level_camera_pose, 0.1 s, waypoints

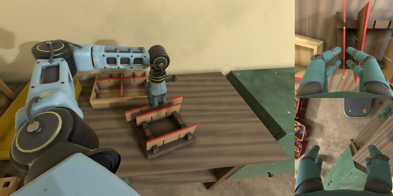R 422 242 -13, 0 100 0, -66 0 75, 112, tips 19 -66 131, 19 66 131, -19 66 131, -19 -66 131. L 36 462 430, 0 100 0, 36 0 -93, 11, tips 19 14 131, 19 -14 131, -19 -15 131, -19 14 131. Head 49 45. Camera 1364, 0 71 71, 100 0 0
R605561247500600500434500575112t500500500i500500500m500500500r500500500 L509615358500600500536500407011t500500500i500500500m500500500r500500500 E500500

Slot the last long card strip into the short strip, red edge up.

R605560247500600500435500576112 L509617358500600500535500406002t500495500i500506500m500505500r500494500 E496500
